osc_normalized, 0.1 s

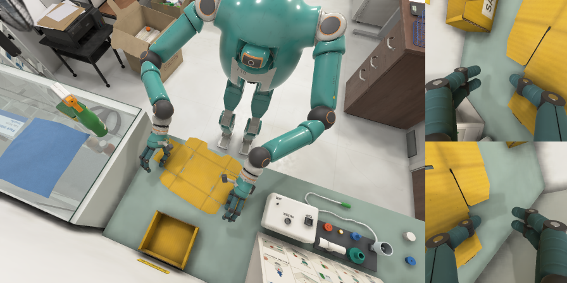R 661 -260 886, 70 -2 -72, 63 -46 63, 47, tips 0 -32 145, 12 32 147, -12 32 147. L 736 68 885, 75 -20 -63, -67 -19 -72, 44, tips 0 30 145, 12 -32 147, -12 -32 147. Base. Camera 847 41 1651, -42 -13 -90, -31 95 1

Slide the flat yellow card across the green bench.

[-0.052, 0.046, 0.000, 0.000, 0.000, 0.000, 0.14, 0.000, 0.000, 0.000, 0.000, 0.000, 0.000, 0.000, 0.000, 0.000, -0.131, 0.062, -0.003, 0.000, 0.000, 0.000, 0.17, 0.000, 0.000, 0.000, 0.000, 0.000, 0.000, 0.000, 0.000, 0.000, 0.000, 0.000, 0.000]
